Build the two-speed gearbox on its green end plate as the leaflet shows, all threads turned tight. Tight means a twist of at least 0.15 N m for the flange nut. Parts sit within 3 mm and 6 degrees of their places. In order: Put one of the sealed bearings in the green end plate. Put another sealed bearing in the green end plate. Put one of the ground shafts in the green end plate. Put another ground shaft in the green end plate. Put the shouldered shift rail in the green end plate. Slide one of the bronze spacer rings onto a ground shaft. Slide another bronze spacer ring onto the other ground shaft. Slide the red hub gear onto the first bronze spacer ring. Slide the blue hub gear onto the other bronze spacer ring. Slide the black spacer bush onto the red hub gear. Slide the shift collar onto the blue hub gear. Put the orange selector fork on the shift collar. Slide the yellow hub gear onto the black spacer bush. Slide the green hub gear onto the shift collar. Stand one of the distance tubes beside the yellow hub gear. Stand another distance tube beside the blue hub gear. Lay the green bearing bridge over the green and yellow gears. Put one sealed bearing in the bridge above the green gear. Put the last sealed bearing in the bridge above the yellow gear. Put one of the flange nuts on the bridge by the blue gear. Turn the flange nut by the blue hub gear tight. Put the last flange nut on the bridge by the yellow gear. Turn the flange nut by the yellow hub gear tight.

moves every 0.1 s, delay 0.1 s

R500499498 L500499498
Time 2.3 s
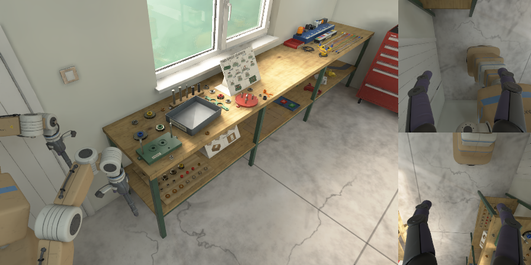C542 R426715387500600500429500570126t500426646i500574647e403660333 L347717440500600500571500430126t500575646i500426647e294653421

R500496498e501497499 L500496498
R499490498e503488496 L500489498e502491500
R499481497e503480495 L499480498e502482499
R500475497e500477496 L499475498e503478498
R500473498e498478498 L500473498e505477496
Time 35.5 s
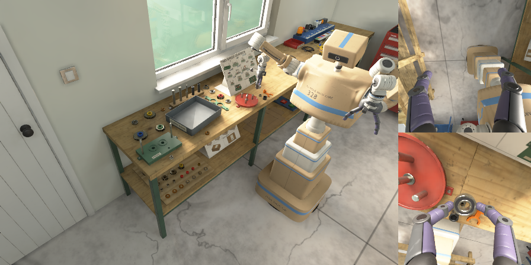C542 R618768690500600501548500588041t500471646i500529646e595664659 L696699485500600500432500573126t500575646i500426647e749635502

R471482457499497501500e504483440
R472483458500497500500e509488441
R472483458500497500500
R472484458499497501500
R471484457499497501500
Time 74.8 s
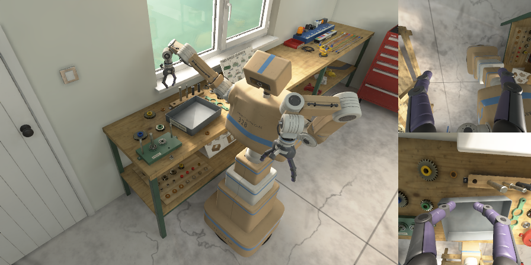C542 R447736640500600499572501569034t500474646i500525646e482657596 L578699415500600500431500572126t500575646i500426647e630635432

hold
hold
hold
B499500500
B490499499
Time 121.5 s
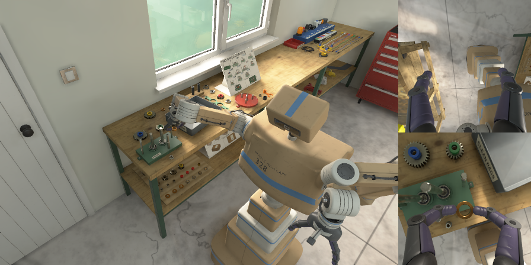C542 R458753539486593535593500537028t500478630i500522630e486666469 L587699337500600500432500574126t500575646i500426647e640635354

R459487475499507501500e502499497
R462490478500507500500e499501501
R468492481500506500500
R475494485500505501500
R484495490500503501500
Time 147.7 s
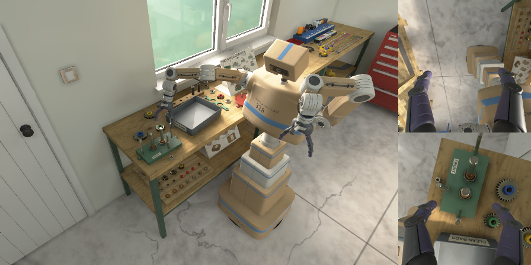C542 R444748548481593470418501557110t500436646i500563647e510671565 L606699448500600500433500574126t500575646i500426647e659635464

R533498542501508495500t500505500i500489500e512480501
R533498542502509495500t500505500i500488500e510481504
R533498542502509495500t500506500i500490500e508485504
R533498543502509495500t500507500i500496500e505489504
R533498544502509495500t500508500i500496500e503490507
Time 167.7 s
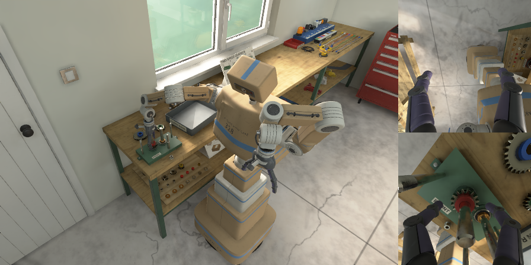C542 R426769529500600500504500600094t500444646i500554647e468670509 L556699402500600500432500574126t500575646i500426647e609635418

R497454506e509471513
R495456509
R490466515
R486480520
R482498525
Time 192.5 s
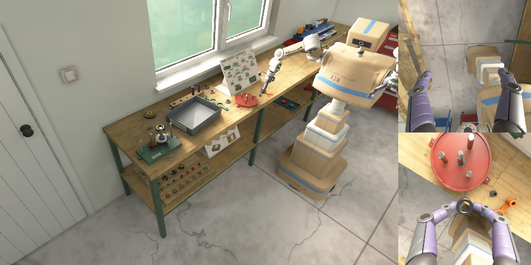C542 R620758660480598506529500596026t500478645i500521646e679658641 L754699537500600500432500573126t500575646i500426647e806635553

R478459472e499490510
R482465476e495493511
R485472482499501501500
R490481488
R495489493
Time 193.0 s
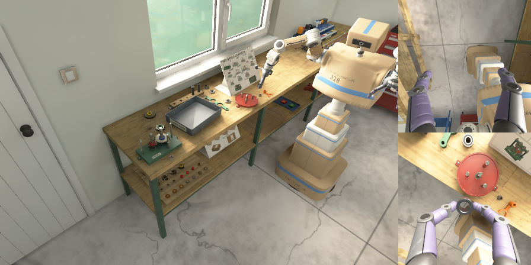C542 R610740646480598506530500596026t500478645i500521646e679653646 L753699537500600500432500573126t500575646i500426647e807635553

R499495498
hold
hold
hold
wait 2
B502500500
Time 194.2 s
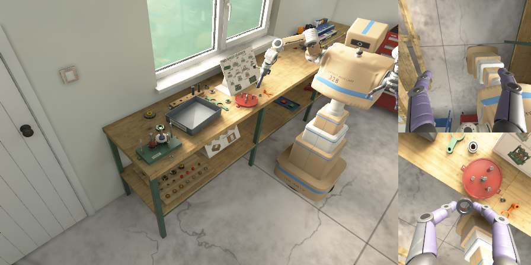C542 R604736642480598506530500595026t500478645i500521646e675652645 L750699535500600500432500573126t500575646i500426647e804635552

B518497500
B520497501
B522496501
B525496500
B526495500
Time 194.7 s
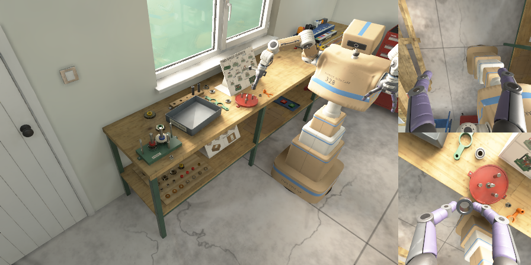C542 R595736635480598506530500595026t500478645i500521646e667652640 L741699529500600500432500573126t500575646i500426647e795635546

B529495500
B531495500
B533494500
B535494501
B536494501
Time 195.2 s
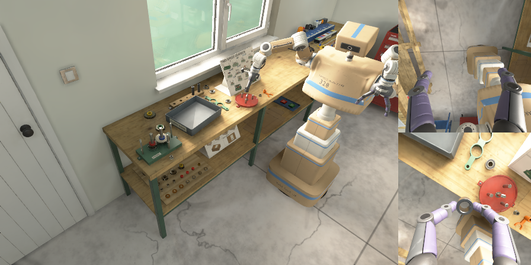C542 R581736626480598506530500595026t500478645i500521646e653652631 L727699519500600500432500573126t500575646i500426647e782635537

B538493500
B540493500
B542493501
B543493501
B543492500
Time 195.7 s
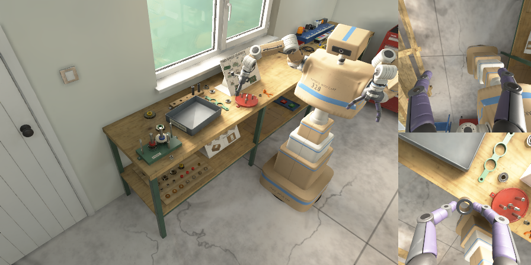C542 R562736614480598506530500595026t500478645i500521646e635652619 L709699507500600500432500573126t500575646i500426647e764635525

B545492500
B545492501
B547492501
B548492501
B549492500
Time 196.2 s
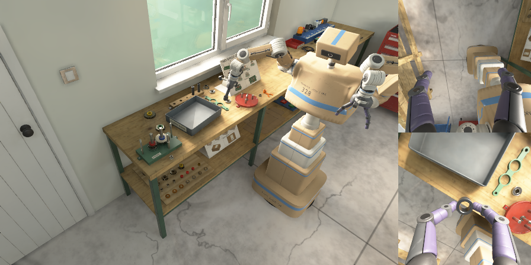C542 R541736600480598506530501596026t500478645i500521646e614652605 L688699494500600500432500573126t500575646i500426647e743635512

B547492500
B547492501
R502497502500500500500 B548492501
B550491500
B550491500
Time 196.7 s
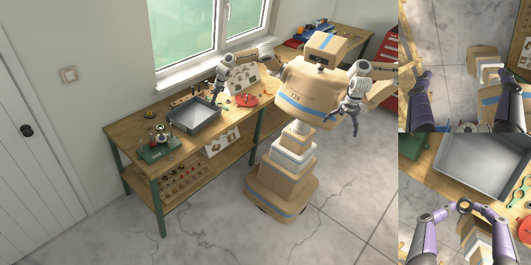C542 R519736585480598506529500596026t500478645i500521646e592652590 L666699479500600500431500573126t500575646i500426647e721635497

B549491501
B548492501
R502498501 B548492501
B548492500
B545492500
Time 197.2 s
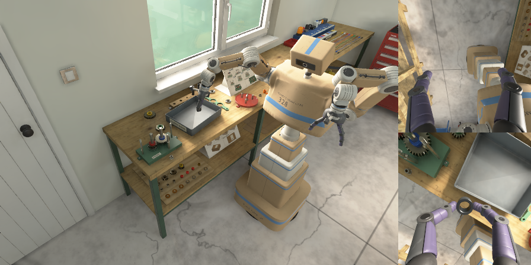C542 R496736569480598506529500596026t500478645i500521646e569652575 L644699464500600500431500573126t500575646i500426647e699635482

B545492501
B544492501
B543493500
B542493500
B541493501
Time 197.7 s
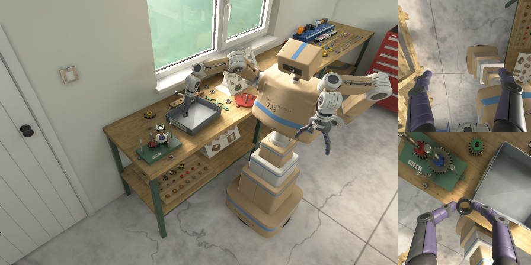C542 R476736555480598506529500596026t500478645i500521646e548652561 L623699450500600500431500573126t500575646i500426647e678635469

B538493501
B537494500
B536494500
B534494500
B531495501
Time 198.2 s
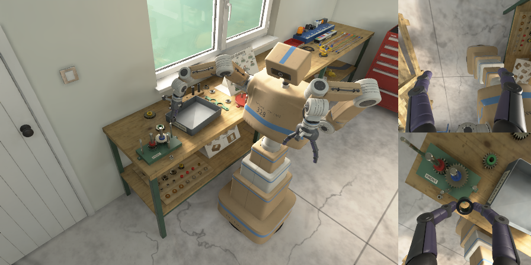C542 R458736543480598506529500596026t500478645i500521646e531652549 L606699438500600500431500572126t500575646i500426647e660635457

B530495501
B528495500
B525495500
B523496500
B521496500
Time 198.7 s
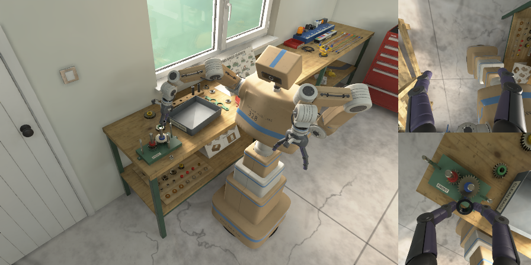C542 R445736534480598506529500596026t500478645i500521646e517652540 L593699430500600500431500572126t500575646i500426647e647635448

B518497500
B516497501
B514498501
B511498500
B508499500
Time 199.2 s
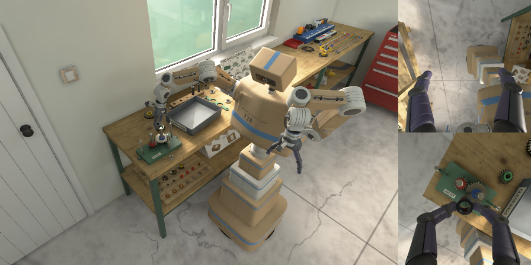C542 R438736529480598506529500596026t500478645i500521646e509652534 L586699424500600500431500572126t500575646i500426647e639635442

B506499500
hold
hold
hold
hold
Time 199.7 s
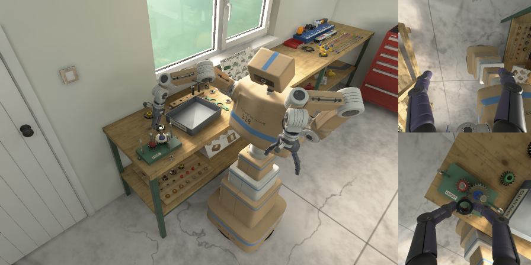C542 R436736528480598506529500596026t500478645i500521646e507652532 L584699423500600500431500572126t500575646i500426647e637635441

hold
R496499499
R492499499500501500500
R493499500e490508500
R495499500e492508498
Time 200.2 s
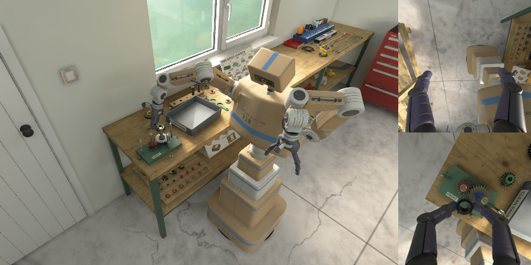C542 R434736527480598506529500596026t500478645i500521646e505653533 L584699423500600500431500572126t500575646i500426647e637635441

R497498499
R499499500
hold
hold
R501498501
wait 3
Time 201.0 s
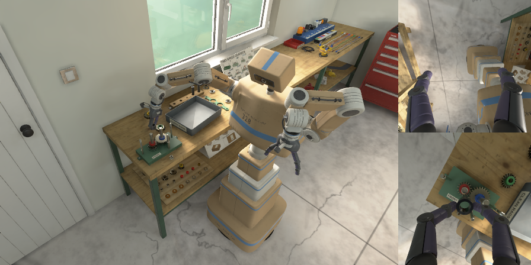C542 R432736527480598506529500596026t500478645i500521646e503655533 L584699423500600500431500572126t500575646i500426647e637635441

R498503502
R494509503
R490516504
R488520504e483520498
R490519504
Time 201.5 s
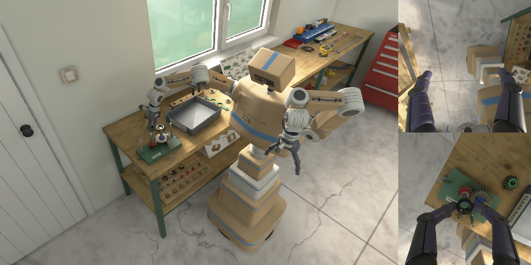C542 R429742528480598506529500596026t500478645i500521646e500658533 L584699423500600500431500572126t500575646i500426647e637635441

R495516503
R499511502
R501508501
R501509500
R501512500
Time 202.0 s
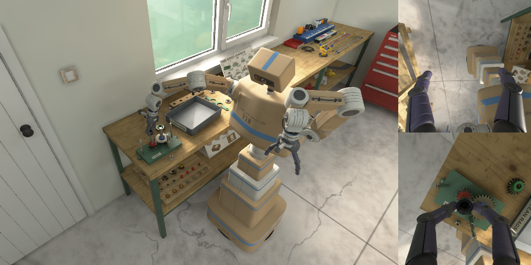C542 R426750529480598506529500596026t500478645i500521646e496664532 L584699423500600500431500572126t500575646i500426647e637635441

R501518501
R501525501
R501524501
R501521501e495520494
R502515501
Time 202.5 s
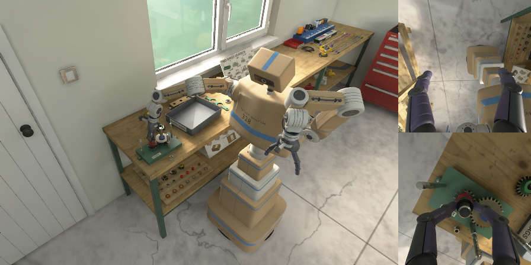C542 R426762529480598506530500596026t500478645i500521646e493671529 L584699423500600500431500572126t500575646i500426647e637635441

R502510501
R501505501
R501503501
hold
hold
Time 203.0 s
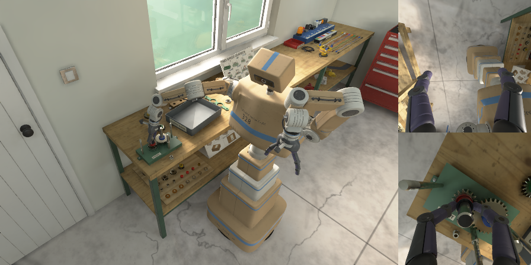C542 R426767529480598506529500596026t500478645i500521646e493676528 L584699423500600500431500572126t500575646i500426647e637635441

hold
Rt500506498i500490497
Rt500500499i500499500
Rt500498500i500502500
Rt500496500i500504500
R501499500t500495500i500506500
Rt500495500
R501499501
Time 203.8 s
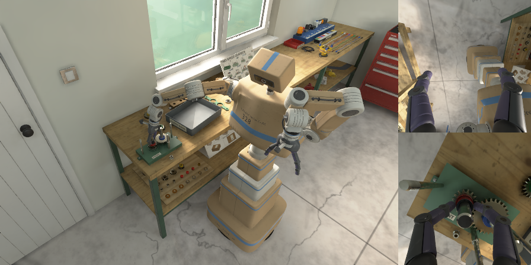C542 R426767529480598506529500596036t500473646i500526646e493676528 L584699423500600500431500572126t500575646i500426647e637635441

hold
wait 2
R501490501t500497500i500504500
R501480501
R502468500
R502461501
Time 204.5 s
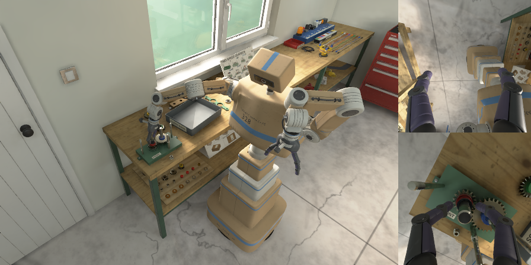C542 R426763529480598506529500596045t500469646i500530646e493673528 L584699423500600500431500572126t500575646i500426647e637635441

R503462505501501500500
R505468509501502499500
R510478519501504499500
R515487532502506499500
R520494541503508500500
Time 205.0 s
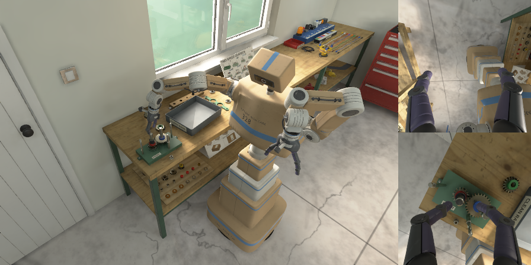C542 R428746533481598508533499595047t500468646i500532646e498663531 L584699423500600500431500572126t500575646i500426647e637635441

R522497546503510500500e509492498
R524498549503510499500
R524498549503510499500
R523499548504510500500
R523499548504510500500
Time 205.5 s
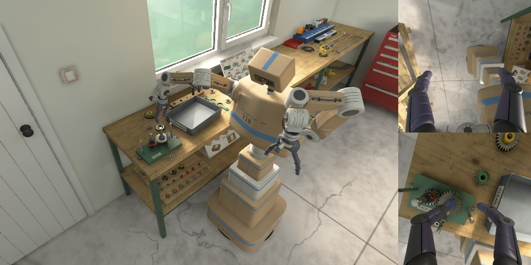C542 R440744558483597515548495587047t500468646i500532646e503659530 L584699423500600500431500572126t500575646i500426647e637635441

R523498548504510500500
R524498550504510500500e495497507
R523499549504510500500e493497509
R523499549504510500500e490499510
R523498549504510500500e488500511
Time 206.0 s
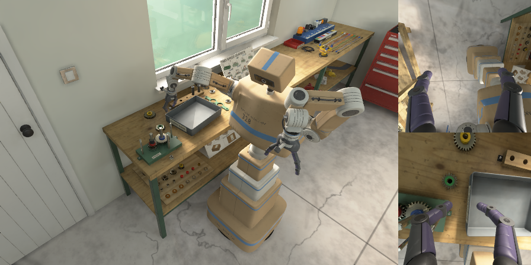C542 R452744584486596524564491576047t500468646i500532646e501657532 L584699423500600500431500572126t500575646i500426647e637635441

R523498548505510501500e488499513
R524498549505510501500
R523498548504510501500
R523499548504509502500
R523498548504509502500
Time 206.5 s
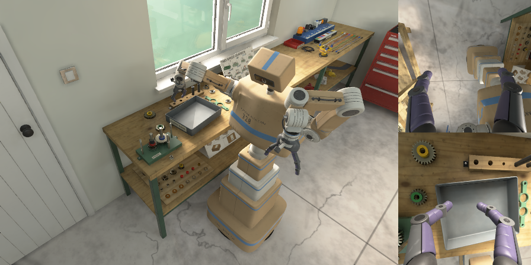C542 R465744611490594533577487562047t500468646i500532646e494656542 L584699423500600500431500572126t500575646i500426647e637635441

R524498549505510502500
R523498548505510502500e487499531
R523498548504509502500
R523498547504509502500
R524498548505509502500
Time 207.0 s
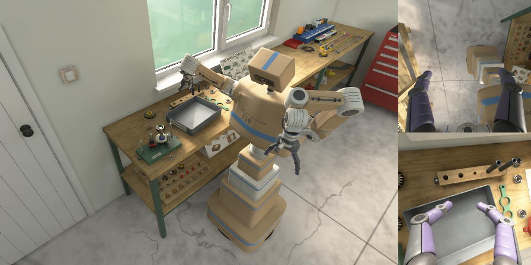C542 R477743638493591541587486547047t500468646i500532646e486655560 L584699423500600500431500572126t500575646i500426647e637635441

R524498549505509503500
R524498548505509503500
R524498548505509503500
R523498547505509504500e501504540
R524498549505509504500e504505541
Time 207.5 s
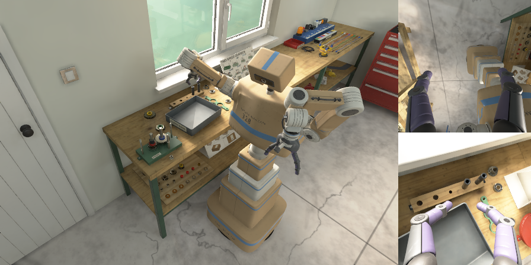C542 R489743664496587549595487530047t500468646i500532646e482657582 L584699424500600500431500572126t500575646i500426647e637635441

R524498548505509503500e505507539
R524498547506509504500
R523497547506508504500
R524497548505509504500
R524498547505509504500e505524534
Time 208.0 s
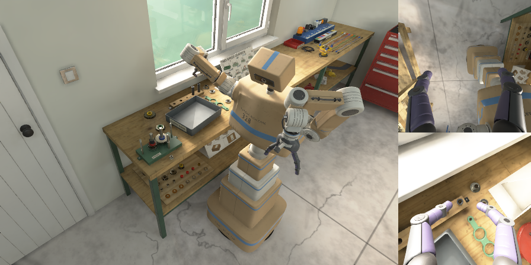C542 R502743691499582557599492513047t500468646i500532646e485661605 L584699424500600500431500572126t500575646i500426647e636635441

R522498545506508504500e502535533
R519498540505506504500e502537529
R516498531504505504500e504532524
R512499522503504503500e504525517
R508500514e503517510
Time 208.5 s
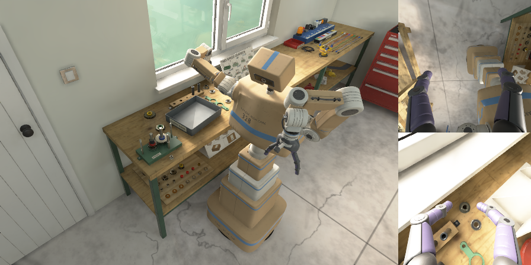C542 R513743714502578563600498498047t500468646i500532646e488677622 L584699424500600500431500572126t500575646i500426647e636635441

R505500508502501501500
R503500504
hold
R502499501500500500500
hold
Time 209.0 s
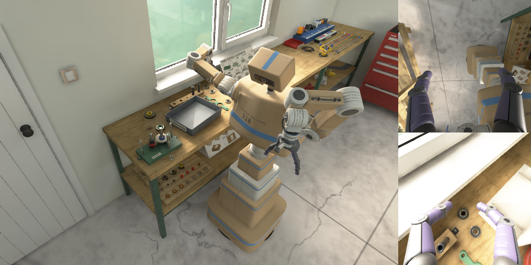C542 R515743719503576565600500496047t500468646i500532646e489682625 L584699423500600500431500572126t500575646i500426647e636635441

hold
hold
R504506495
R506515491
R505524492
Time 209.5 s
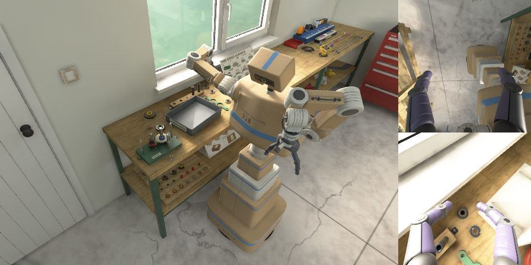C542 R515746717503576564600500496047t500468646i500532646e489682625 L584699424500600500431500572126t500575646i500426647e636635441

R503531496
R503535499
R502536500
R501537500
R499536502
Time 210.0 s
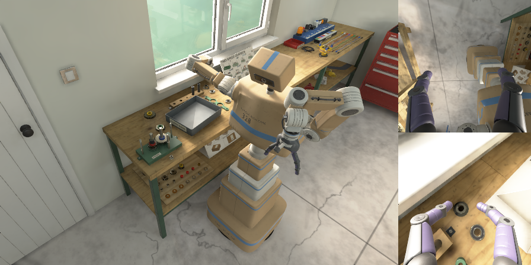C542 R516764716503577564600500496047t500468646i500532646e489687627 L584699424500600500431500572126t500575646i500426647e636635441

R497534504
R496533505
R497528504
R500519502
R501512500
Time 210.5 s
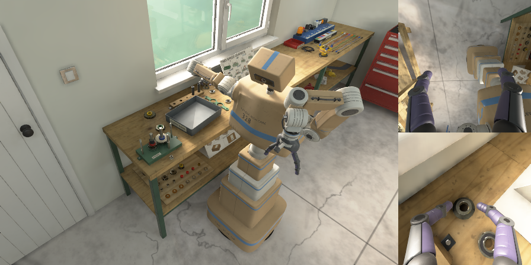C542 R514782718503577564600500496047t500468646i500532646e492696631 L584699424500600500431500572126t500575646i500426647e636635441

R501505500
hold
R501499500
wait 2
Rt500511500i500488500
R502499501
Rt500511500i500489500
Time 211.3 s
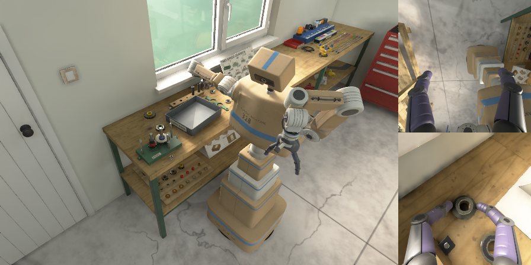C542 R514785718503576564600500496044t500470646i500530646e493698632 L584699424500600500431500572126t500575646i500426647e636635441

Rt500502499i500495498
Rt500507497i500487495
Rt500513495i500478491
Rt500515495
Rt500516495i500478492
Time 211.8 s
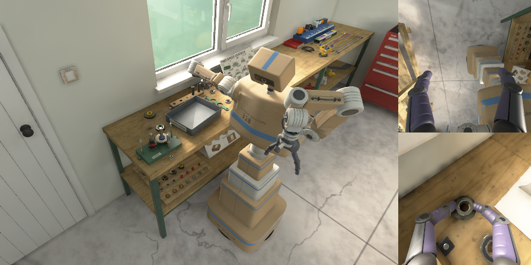C542 R514785718503576564600500496028t500477645i500522646e493699632 L584699424500600500431500572126t500575646i500426647e636635441

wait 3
R502489499
R503479497
R504467496
R505457497
R504450498
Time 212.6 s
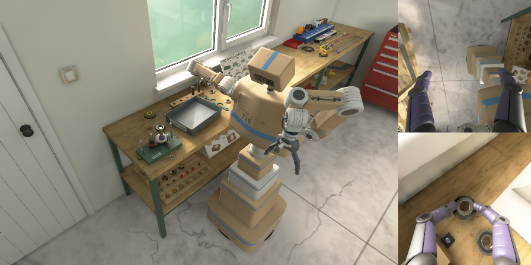C542 R515777717503576565600500496028t500478645i500522646e491694630 L584699424500600500431500572126t500575646i500426647e636635441

R502445499
R501444500
R501449500
R499459498500498500500
R496471494500496500500
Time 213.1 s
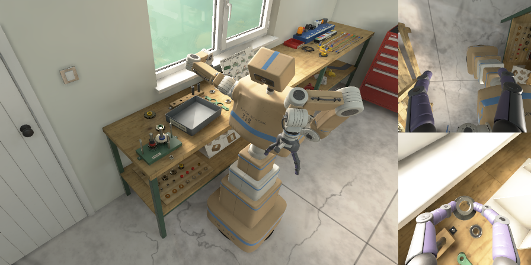C542 R516750717503576565600500496028t500478645i500522646e488685625 L584699424500600500431500572126t500575646i500426647e636635441

R490483487500493500500
R484491479500489500500
R479497471499485500500
R475498465499482500500
R474498463500481500500
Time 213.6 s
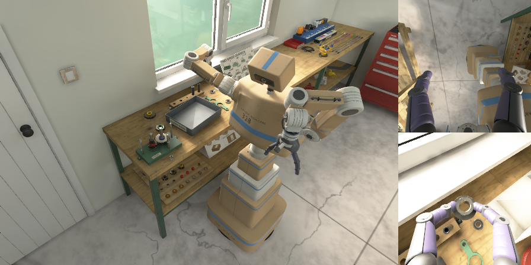C542 R508742707492576564599500513028t500478645i500522646e485679619 L584699424500600500431500572126t500575646i500426647e636635441

R474499462500480501500
R475499462499480501500
R476499462499481500500e500482485
R476499460499481500500e504475484
R477498459499480500500e509471486
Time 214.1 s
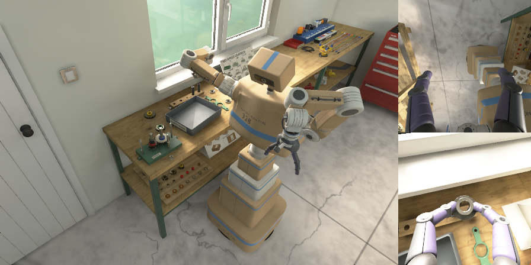C542 R493742687470576557588500547028t500478645i500522646e482671609 L584699424500600500431500572126t500575646i500426647e636635441

R478498460499480500500e508476488
R478498459499481500500e509477487
R479498460499481500500e511477488
R480498459499481500500e509482489
R480498458499481500500
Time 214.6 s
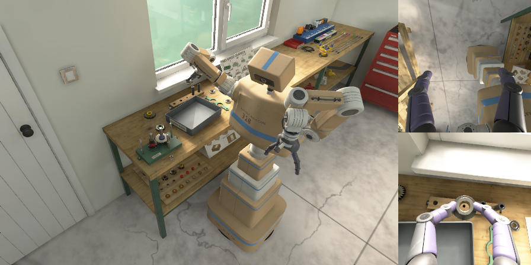C542 R479742664451576542565500576028t500478645i500522646e487657601 L584699424500600500431500572126t500575646i500426647e636635441

R480498458500481501500e508485488
R481499457500481501500e512482490
R482498456499480500500e509486488
R483497458499481500500e503492486
R483498456499481500500e501495484
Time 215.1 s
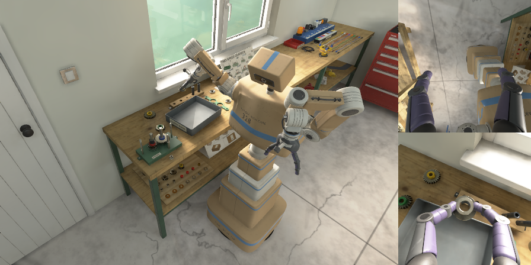C542 R467741640439576523535500594028t500478645i500522646e491649595 L584699423500600500431500572126t500575646i500426647e636635441

R484498457500482500500e500495483
R485498456500481500500e499496482
R485498456499482500500e499498481
R485498455499482500500e501497480
R486498456500482500500e507492484
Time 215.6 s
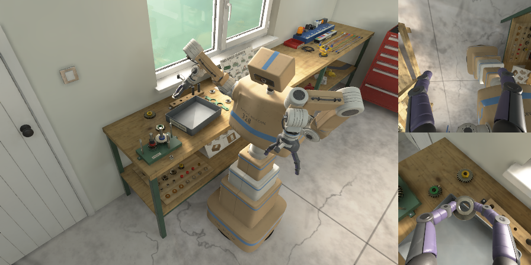C542 R458741615436576500500500600028t500478645i500522646e491647585 L584699424500600500431500572126t500575646i500426647e637635441

R487497454500481500500e507493483
R487497454499482500500e503498479
R488498454499482500500
R488498454500482500500
R489497454500482501500
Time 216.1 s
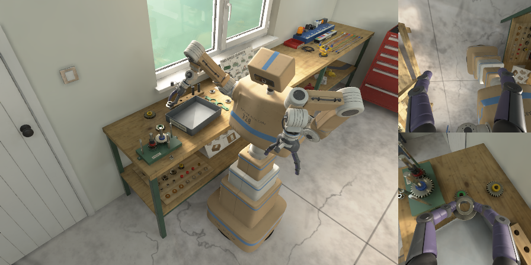C542 R450741589439577479467500594028t500478645i500522646e492645574 L584699423500600500431500572126t500575646i500426647e636635441

R489497453499483501500
R490497456499484500500
R493498462500486500500
R495498470500488500500
R497497479499492501500
